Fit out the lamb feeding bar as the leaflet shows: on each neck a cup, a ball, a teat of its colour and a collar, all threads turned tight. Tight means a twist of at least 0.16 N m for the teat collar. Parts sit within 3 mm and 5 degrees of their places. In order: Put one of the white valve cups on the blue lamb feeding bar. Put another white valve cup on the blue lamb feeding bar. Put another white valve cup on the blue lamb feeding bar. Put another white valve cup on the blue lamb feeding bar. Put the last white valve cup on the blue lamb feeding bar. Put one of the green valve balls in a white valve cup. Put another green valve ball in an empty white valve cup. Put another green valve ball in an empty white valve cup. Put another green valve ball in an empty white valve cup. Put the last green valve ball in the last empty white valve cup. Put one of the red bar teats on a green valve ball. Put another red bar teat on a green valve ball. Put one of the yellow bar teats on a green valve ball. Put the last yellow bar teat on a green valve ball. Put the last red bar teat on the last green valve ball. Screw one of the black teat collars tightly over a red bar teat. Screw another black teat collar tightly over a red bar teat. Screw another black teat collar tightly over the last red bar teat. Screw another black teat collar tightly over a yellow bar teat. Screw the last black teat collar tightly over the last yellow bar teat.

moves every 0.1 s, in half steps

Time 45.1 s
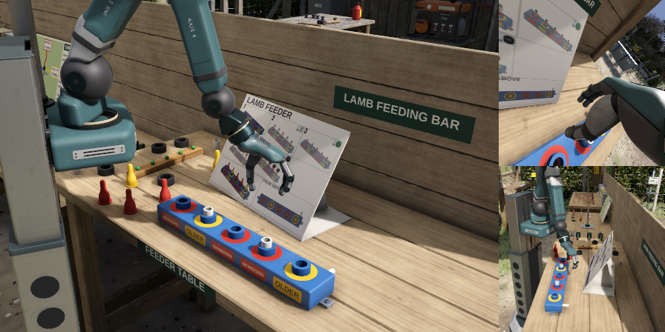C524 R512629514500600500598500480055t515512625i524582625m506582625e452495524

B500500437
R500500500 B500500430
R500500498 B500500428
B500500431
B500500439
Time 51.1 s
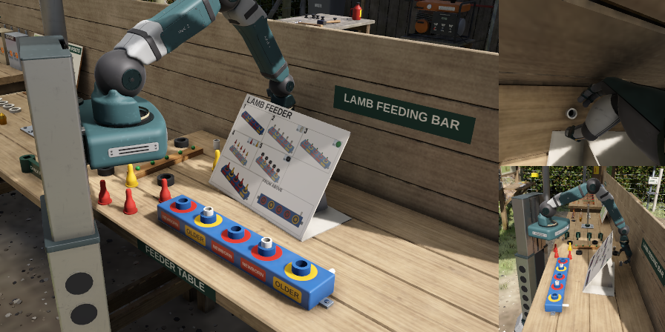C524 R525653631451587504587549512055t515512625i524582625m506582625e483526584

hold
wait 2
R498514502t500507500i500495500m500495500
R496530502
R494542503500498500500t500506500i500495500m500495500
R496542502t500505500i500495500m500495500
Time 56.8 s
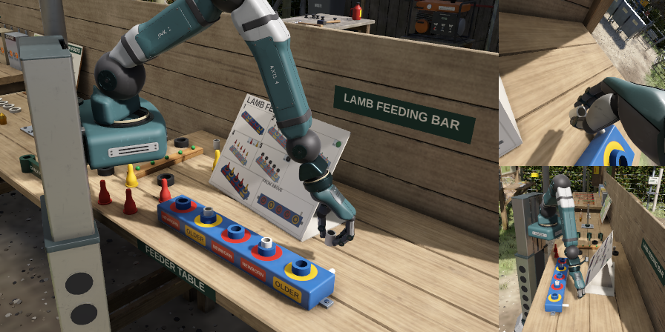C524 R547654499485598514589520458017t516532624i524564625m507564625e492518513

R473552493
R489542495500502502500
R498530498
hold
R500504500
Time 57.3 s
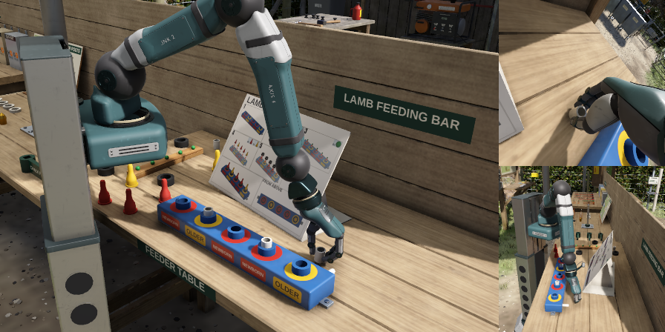C524 R544664499484598514588520458017t516532624i524564625m507564625e496524511

hold
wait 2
Rt501505499i499496499m500496499
Rt500499500i500499500m500499500
Rt500498500i500502500m500502500
Rt500497500i500504500m500505500
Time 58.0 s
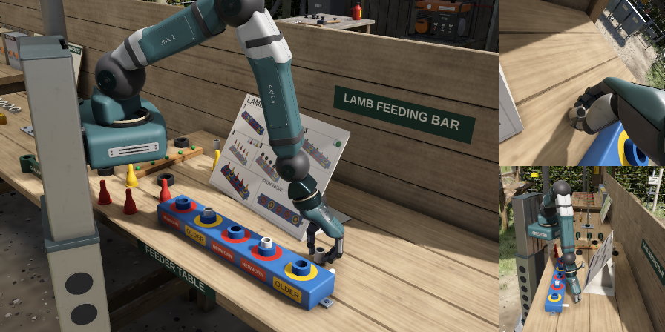C524 R543664498484598513588520458019t515530624i524564625m507564625e496524511

Rt500490500i500511500m500511500
Rt500485500i500514500m500514500
Rt500488500i500510500m500510500
hold
hold
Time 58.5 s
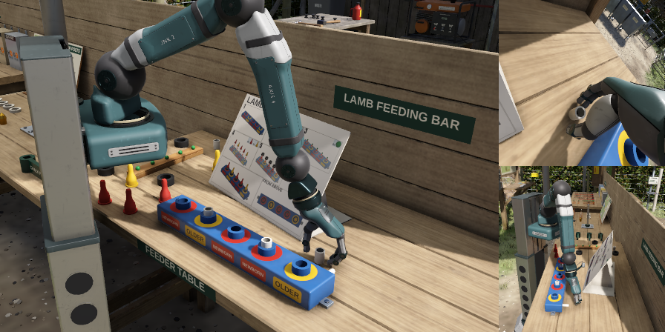C524 R543664498484598513588520458048t515516624i524579625m507579625e496524511

hold
hold
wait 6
R500482500t500504500i499498500m500498500
R500462500t500509499i499496499m500496499
R500440502498498498500t500504500i500498500m500499500
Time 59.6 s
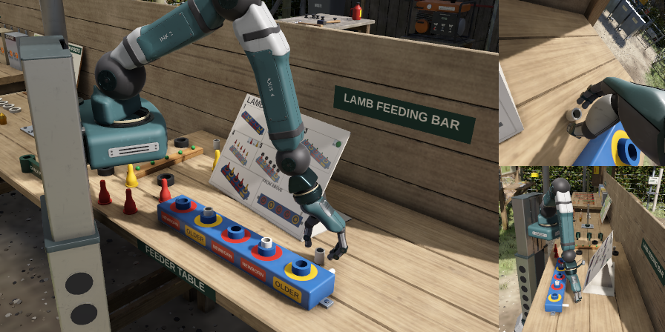C524 R543659498484598513588520458041t515520624i523576625m507576625e494521511

R499428504498498496500t500499500m500499500
R500428502495496495500
R502442498493494493500t500497500
R509466491493494491500
R512488484493496489500
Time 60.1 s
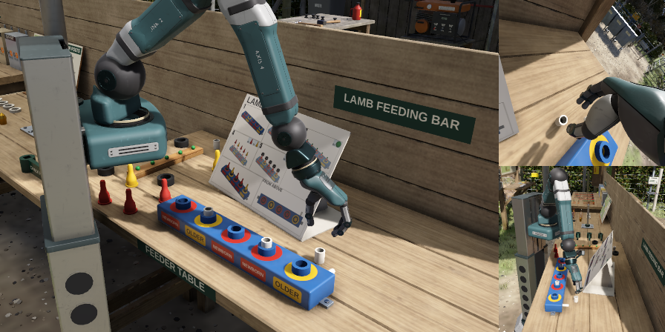C524 R545644497491599508591512461044t515517624i524577625m507576625e486510515

R508514487491494489500
R500532496491494489500
R491542507493494489500
R486542516493494491500
R488534514495494495500
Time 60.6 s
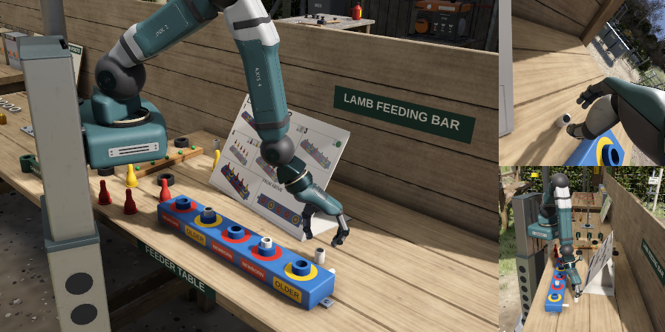C524 R544653498500600500594500466044t515517624i524577625m507576625e490515513

R495524509
hold
R500504500
hold
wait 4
R500516502t500505500i500495500m500495500
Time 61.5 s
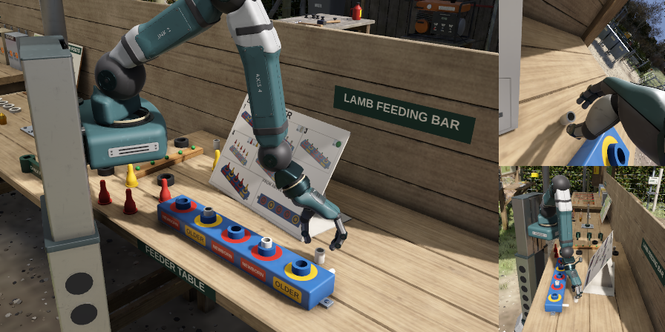C524 R543655498500600500594500466044t515517624i524577625m507576625e492518513

R502532502
R502534502i500495500m500495500
R500526502t500504500i500495500m500495500
R498514500i500495500m500495500
Rt500503500i500495500m500495500
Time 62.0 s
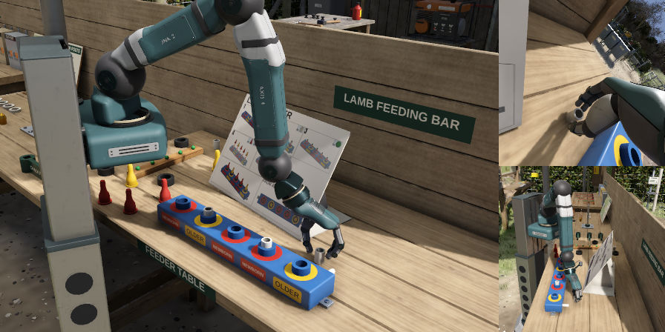C524 R544662499500600500594500466030t515523624i524568625m507568625e496524512

Rt500504500i500495500m500495500
Rt500504500i500495500m500495500
Rt500504500i500495500m500495500
Rt500504500i500495500m500495500
Rt500499500i500494500m500495500
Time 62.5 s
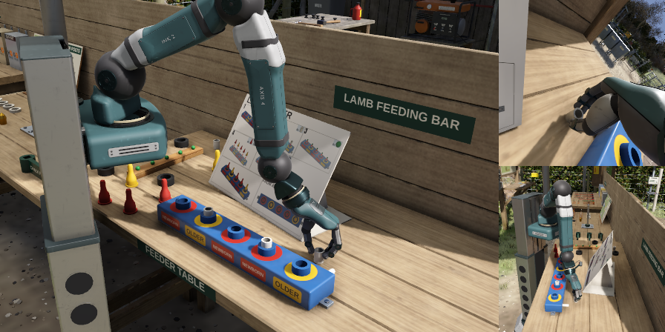C524 R544662499500600500594500466019t515527624i524562626m507561626e496524512

Rt500503499i499498499m500499499
Rt500509498i499498499m499498499
Rt501515496i499497498m499497498
Ri499495498m500495497
Rt502513497i499493498m500493497
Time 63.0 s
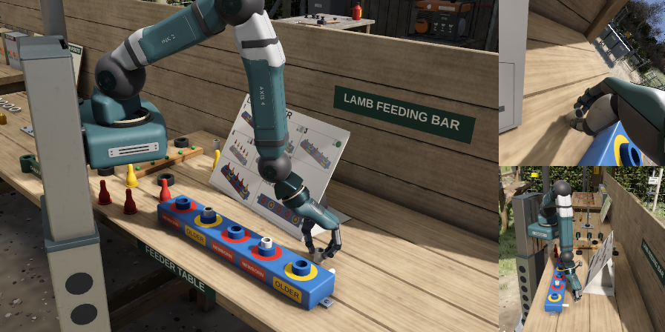C524 R544662499500600500594500466016t515530624i524561625m506561625e496524512

Ri499492498
hold
R500496500
R500480500
R500458498
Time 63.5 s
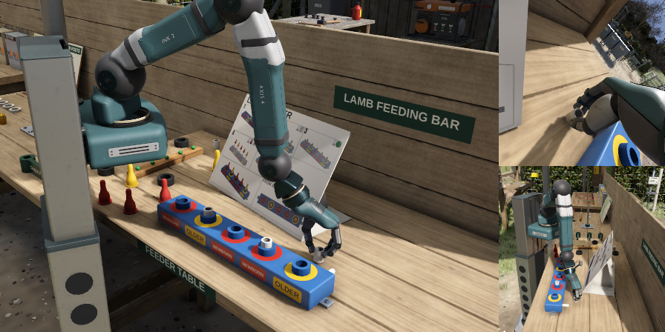C524 R544660499500600500594500466016t515529624i524560625m506560625e495522512

R492432485500504500500
R480418466500510500500
R467426442500516500500
R458444425500520502500
R455464417500522502500
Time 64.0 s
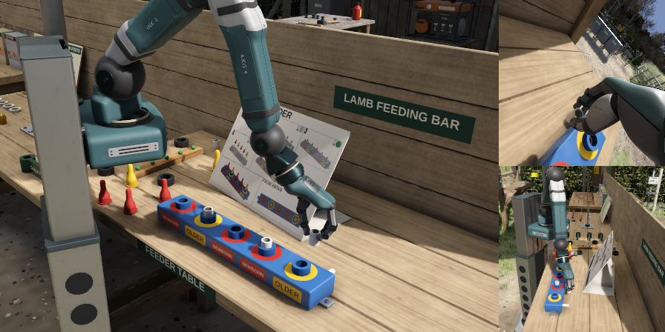C524 R537643488500600500590500457016t515529624i524560625m506560625e482508510

R458478421500520500500
R463496432500518500500
R472508449500514500500
R482518470
R492520487
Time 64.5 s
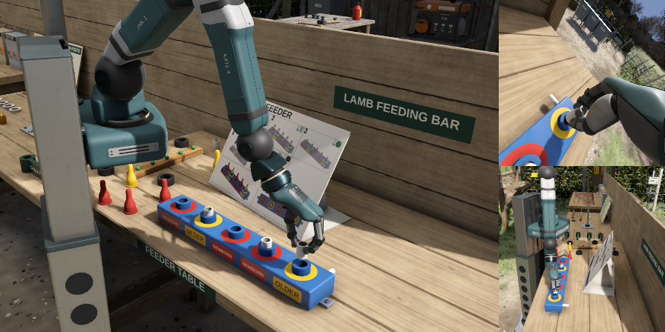C524 R530642473500600500583500444016t515529624i524560625m506560625e477507503

R498514496
R498506498
R498500498500500500500
hold
hold
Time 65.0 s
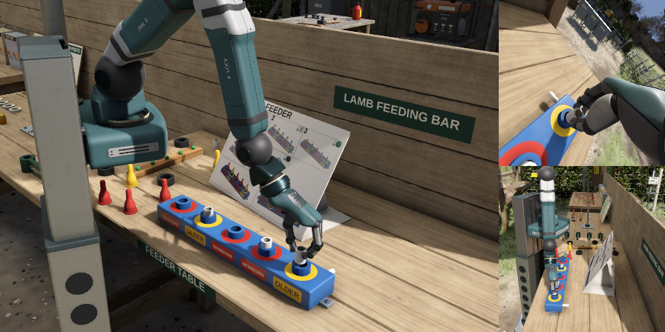C524 R529644472500600500583500444016t515529624i524560625m506560625e478508502

Rm500495498
hold
hold
R502502500
R504502500
R506502499
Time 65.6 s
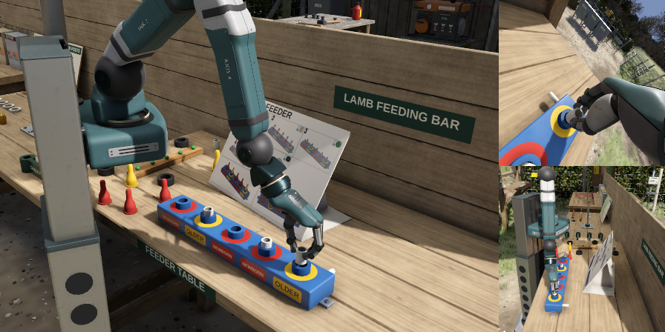C524 R530644472500600500583500444016t515529624i524560625m507560625e478509502

hold
R500502500
R500506500
R500510500
R500510500
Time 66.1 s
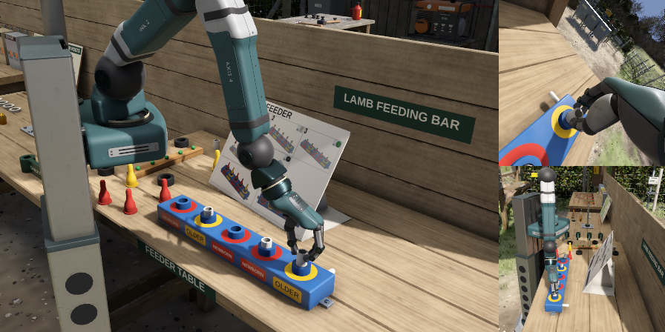C524 R530646472500600500583500444016t515529624i524560625m507560625e479510501

R500510500
R500508500
R500508500
R500510500
R500510500
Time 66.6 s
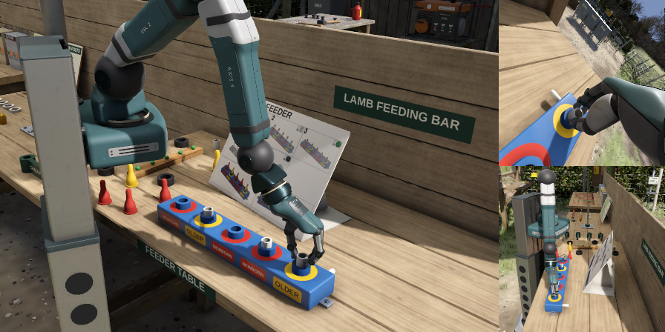C524 R530648472500600500583500444016t515529624i524560625m507560625e480512500

R500510500
R500508500
hold
hold
Rt502510497i498495498m500496498
Rt501503499i499498499m500499499
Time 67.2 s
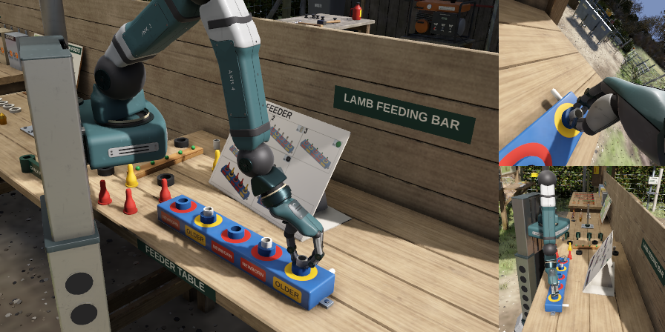C524 R530649472500600500583500444016t515529624i524560625m507560625e481513500

Rt500499500i500501500m500501500
Rt500497500i501503500m500503500
Rt500495500i501505500m500505500
Rt500494500i500509500m500509500
Rt500498500i499507500m500507500
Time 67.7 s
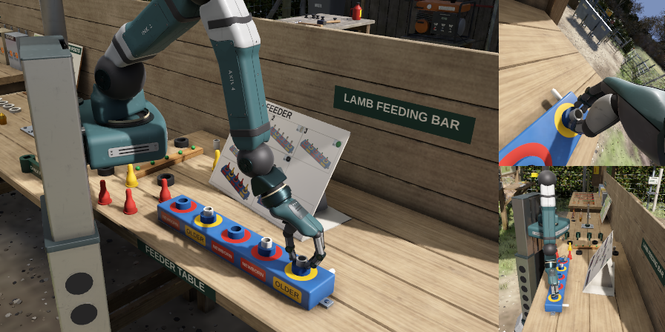C524 R530649472500600500583500444027t515523624i525566625m507566625e481513500

Rt500501500i499503500m500504500
hold
hold
R498486500t500493500i500507500m500507500
R499470506500498500500
